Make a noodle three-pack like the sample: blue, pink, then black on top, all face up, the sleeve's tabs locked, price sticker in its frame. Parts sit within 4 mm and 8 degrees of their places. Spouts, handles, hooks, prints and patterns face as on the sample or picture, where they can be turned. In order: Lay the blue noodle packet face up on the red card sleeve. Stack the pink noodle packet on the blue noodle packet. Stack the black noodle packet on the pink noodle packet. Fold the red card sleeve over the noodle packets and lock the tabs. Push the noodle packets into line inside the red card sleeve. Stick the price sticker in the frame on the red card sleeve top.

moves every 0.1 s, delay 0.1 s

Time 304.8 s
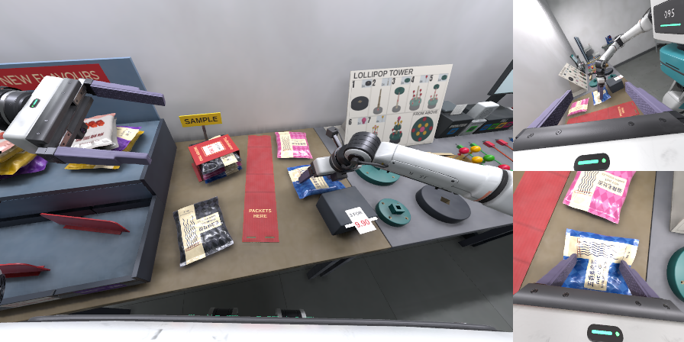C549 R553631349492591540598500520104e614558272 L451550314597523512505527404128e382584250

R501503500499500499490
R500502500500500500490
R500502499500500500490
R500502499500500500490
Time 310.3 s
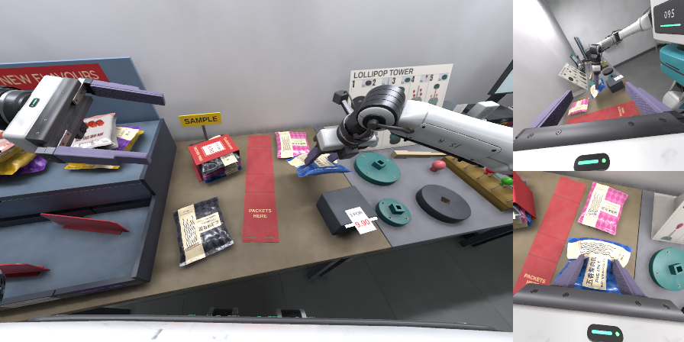C549 R546603344493591540598500518070e613547276 L451550314597523512505527404128e382584250

R458504473499504500500
R458505473499504500500
R458504473500504500500e468502522
R459504473500505500500
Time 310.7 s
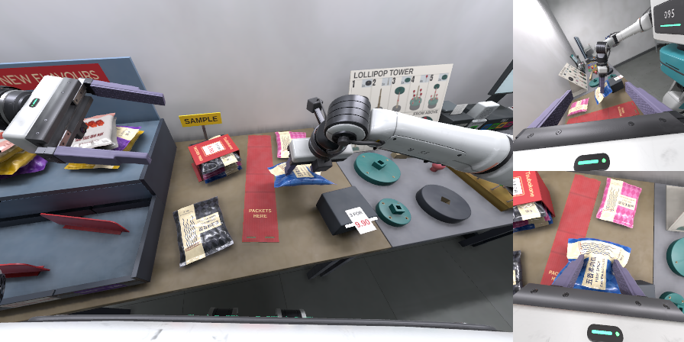C549 R528604333496592540599500511070e603549284 L451550314597523512505527404128e382584250

R459504473500505500500
R459506473500504500500
R463513476500503500500
R469521480499503501500
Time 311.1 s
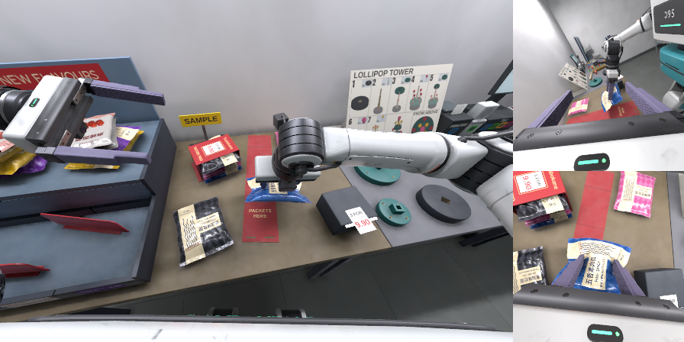C549 R510606321499591541600499504070e586552293 L451550314597523512505527404128e382584250

R480528487
R490530493500501500500
R497524497
R499515500
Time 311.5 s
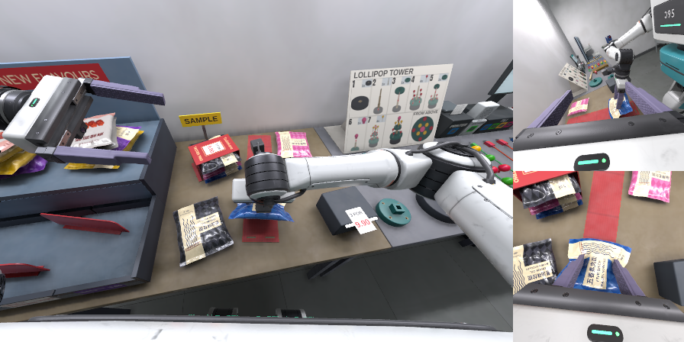C549 R501617314500592540600499501070e575559295 L451550314597523512505527404128e382584250

R501507500
hold
hold
hold
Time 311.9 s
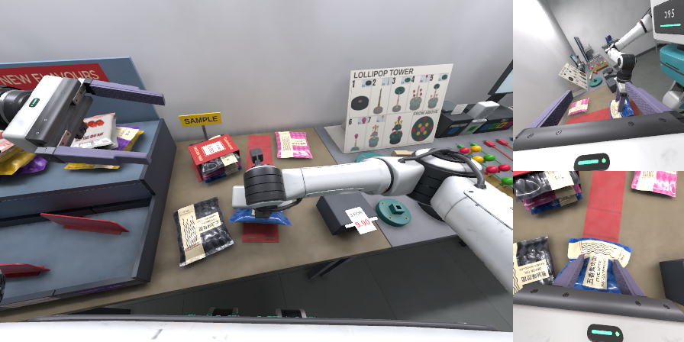C549 R501621314500592540600500501070e575561294 L451550314597523512505527404128e382584250

hold
hold
hold
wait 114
R499504501
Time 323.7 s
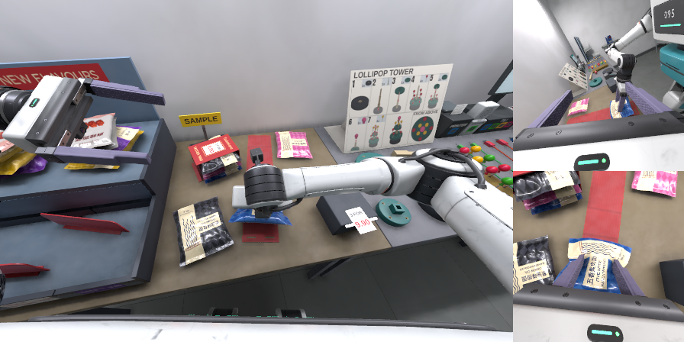C549 R501621314500592540600500501070e575561294 L451550314597523512505527404128e382584250

R499508501
R499512500501500500500
R499514500
R500512501
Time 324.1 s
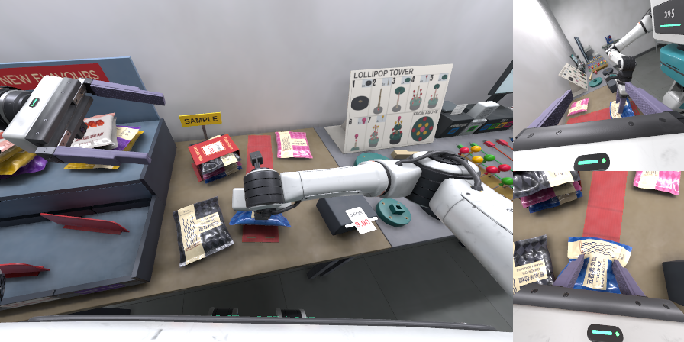C549 R500625314500591541600500501070e575562293 L451550314597523512505527404128e382584250

R500509501500500501514
hold
hold
hold
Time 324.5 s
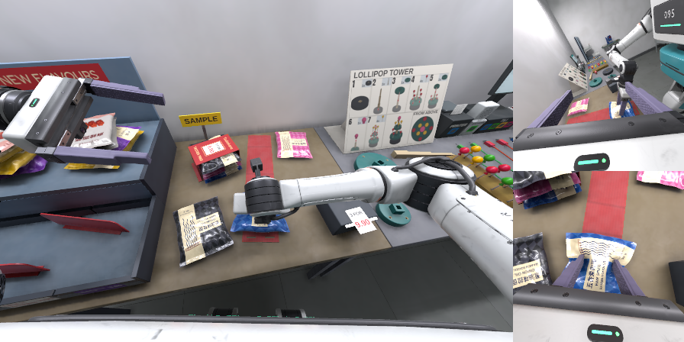C549 R500629315499591541600500501070e575565293 L451550314597523512505527404128e382584250

R500500500500500500514
hold
hold
hold
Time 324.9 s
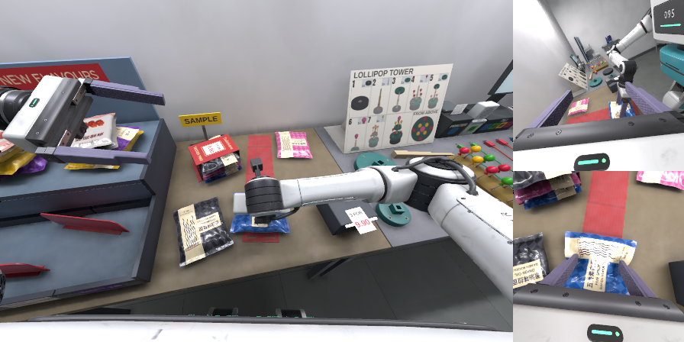C549 R500629315499591541600500501098e576564293 L451550314597523512505527404128e382584250

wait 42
R500495500
R500490500
R500481500
R500472500
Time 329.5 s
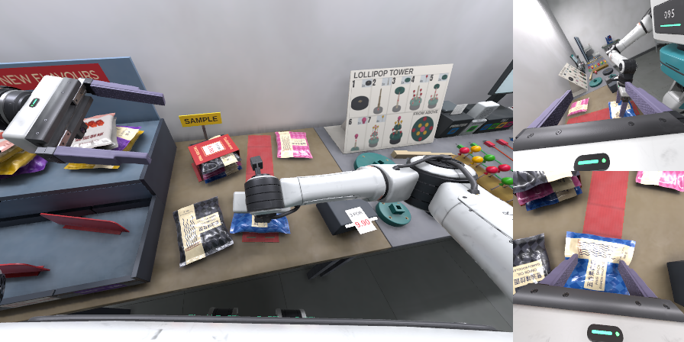C549 R500626314499591541600500501098e576564293 L451550314597522512505527404128e382584250

R500466500e498481506
R500463500e498479506
R500465500e497481505
R500470500e498478505
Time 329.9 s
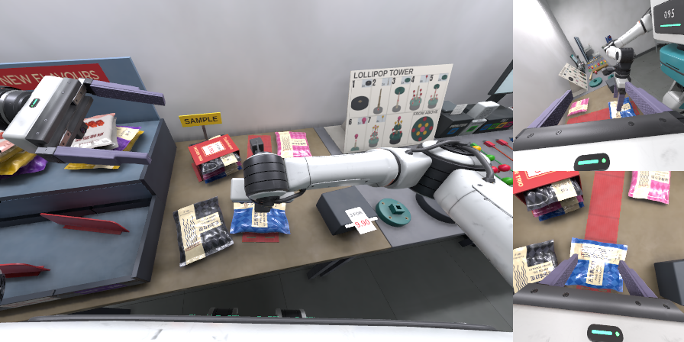C549 R500612315499591541600500501098e575556295 L451550314597522512505527404128e382584250

R500478500e498479504
R500487500e500482503
R500494500
hold
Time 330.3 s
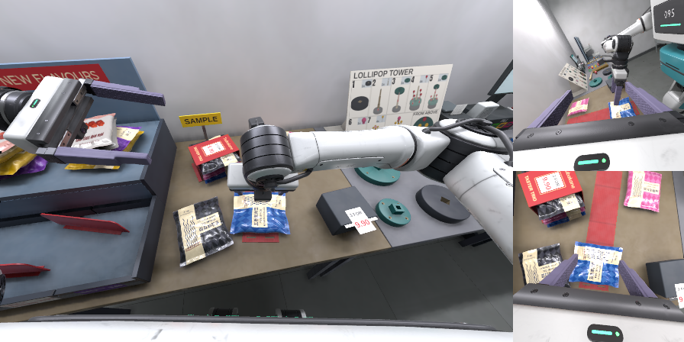C549 R500602314499591541600500501098e575547297 L451550314597522512505527404128e382584250

hold
hold
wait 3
B500500503
B500500513
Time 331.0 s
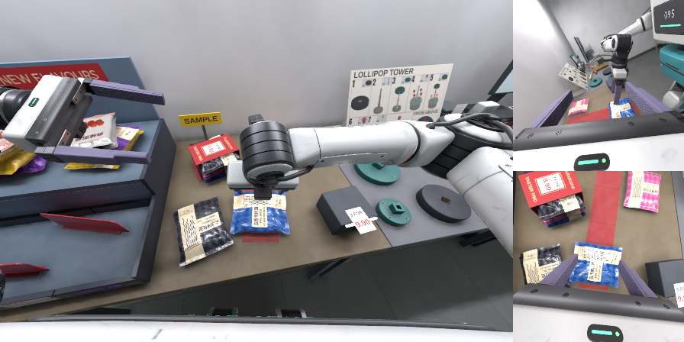C549 R500601314499591541600500501098e575547297 L451550314597523512505527404128e382584250

B501500527
B503500540
L499500500 B504500551
L499500500 B504500561
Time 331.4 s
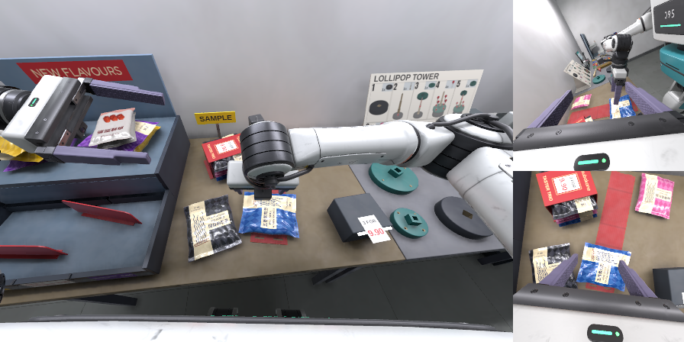C549 R500601314499591541600500501098e576547295 L451550314597523512506527404128e383584252

R499500500 L499500499 B504500567
B504501571
B504501572
B504500570
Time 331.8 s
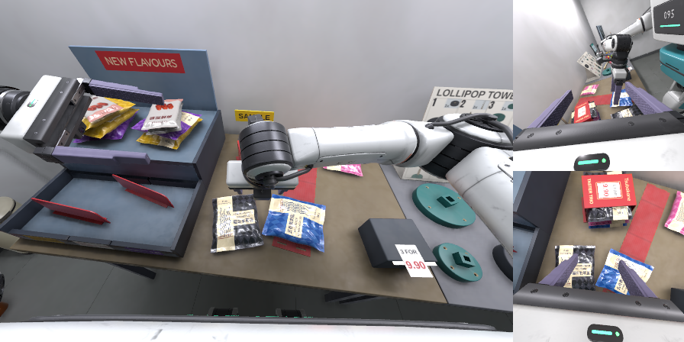C549 R500601314499591541600500501098e577547295 L451550314597523512506527404128e383584253

B504500565
B504500557
B503500547
B502500536
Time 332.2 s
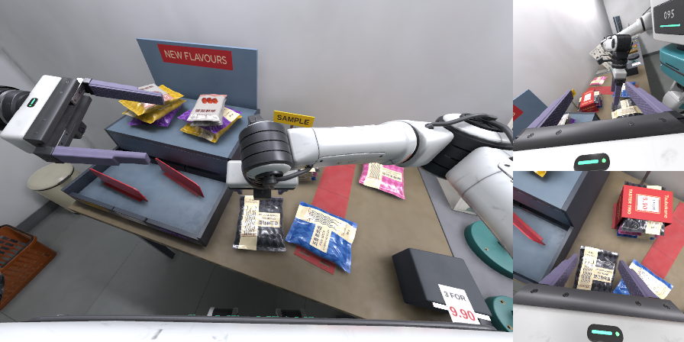C549 R500601314500591541600500501098e576547296 L451550314597522512506527404128e383584252

B502500523
R501500500
L502500501
hold
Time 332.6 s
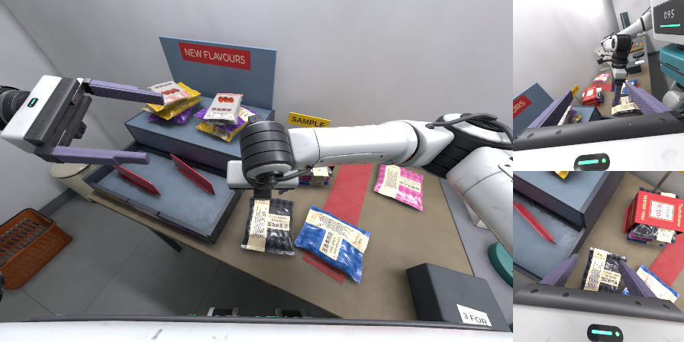C549 R500601314500591541600500501098e575547297 L451550314597522512506527404128e382584250

L500500500
hold
hold
hold
R505500501499499500500
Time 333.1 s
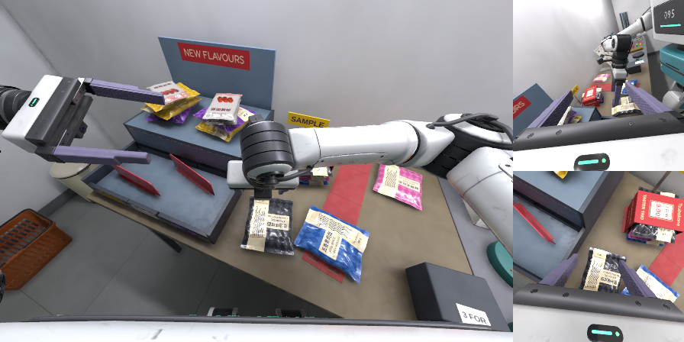C549 R500601314499591541600500501098e575547297 L451550314597522512505527404128e382584250

R512501503499498499500
R522502505498495498500
R533502507497493497503
R543503510496491496500
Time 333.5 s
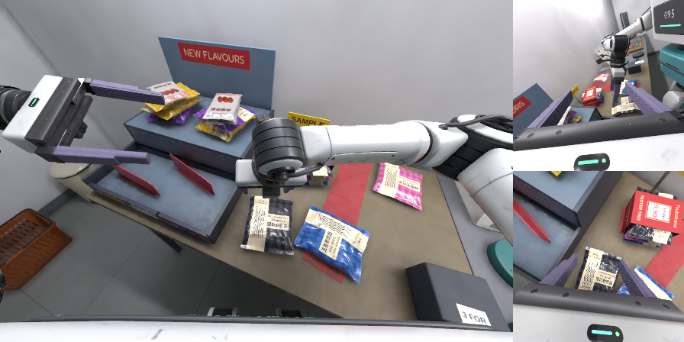C549 R506602316499592539600499505098e581546296 L451550314597522512505527404128e382584250

R550504512495490495500
R553504512494489495500
R554503512494489495504
R554503512494489495500
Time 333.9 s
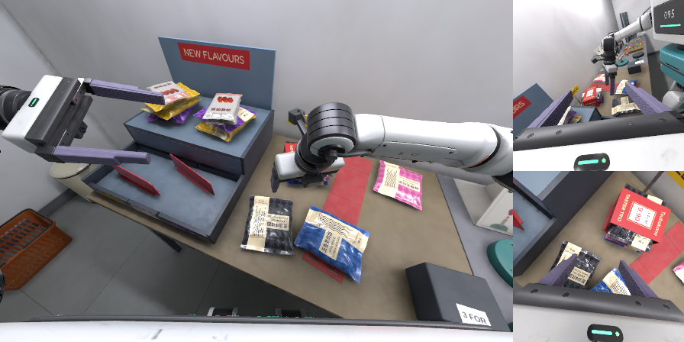C549 R527603321500595532598493520101e601545287 L451550314597522512505527404128e382584250

R554503512494488495500
R554504513495488496500
R554504513495488496500
R554504512494488496503e519493478
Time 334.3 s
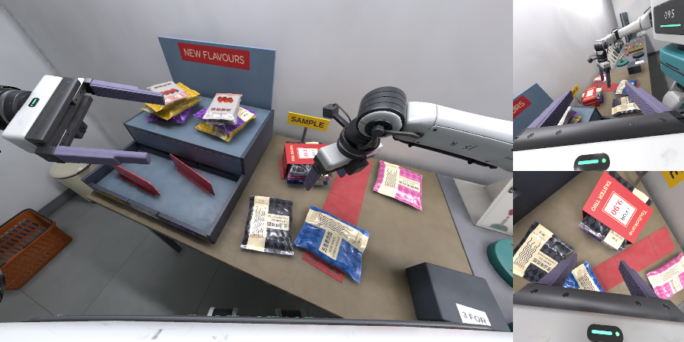C549 R551605326501597524592490538102e616544274 L451550314597522512505527404128e382584250

R554503512494489496500
R554502512494489497500
R554503512494488497500
R554504512495488497500
